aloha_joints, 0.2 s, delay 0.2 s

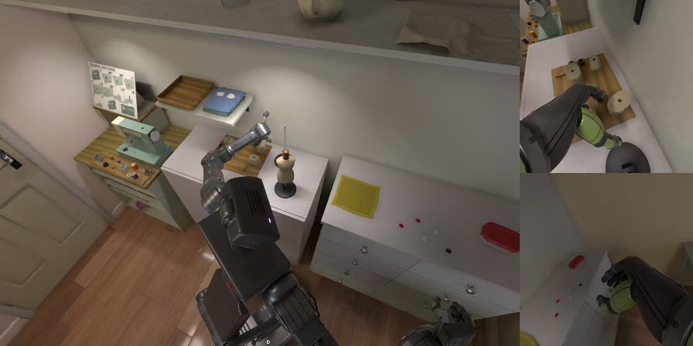R joints 5 48 49 130 53 -94 78, 404 -459 339, 70 42 -58, 51 -86 -1, 27, tips 15 26 124, 21 68 126, 4 68 125, -12 68 121, -28 71 110. L joints 31 62 -18 91 32 -102 134, 479 566 138, 51 3 -86, 49 -83 26, 81, tips 15 1 124, 24 -95 125, 6 -95 125, -10 -41 66, -21 -39 60. Torso joints 473. Base. Camera -50 -282 1147, 30 53 -80, 82 -57 -7
[0.538, 1.079, -0.307, 1.594, 0.567, -1.775, 2.343, 0.84, 0.015, 0.001, 0.124, 0.024, -0.095, 0.125, 0.006, -0.095, 0.125, -0.010, -0.041, 0.066, -0.021, -0.039, 0.060, 0.086, 0.836, 0.847, 2.270, 0.928, -1.636, 1.356, 0.28, 0.015, 0.026, 0.124, 0.021, 0.068, 0.126, 0.004, 0.068, 0.125, -0.012, 0.068, 0.121, -0.028, 0.071, 0.110, 0.473, 0.000, 0.000, 0.000]

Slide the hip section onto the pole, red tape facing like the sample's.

[0.667, 0.933, -0.437, 1.331, 0.351, -1.825, 2.442, 0.84, 0.015, 0.001, 0.124, 0.024, -0.095, 0.125, 0.007, -0.095, 0.125, -0.010, -0.040, 0.067, -0.021, -0.039, 0.060, 0.086, 0.835, 0.848, 2.270, 0.929, -1.636, 1.356, 0.28, 0.015, 0.026, 0.124, 0.021, 0.069, 0.126, 0.004, 0.068, 0.125, -0.012, 0.068, 0.121, -0.028, 0.071, 0.110, 0.473, 0.000, 0.000, 0.000]
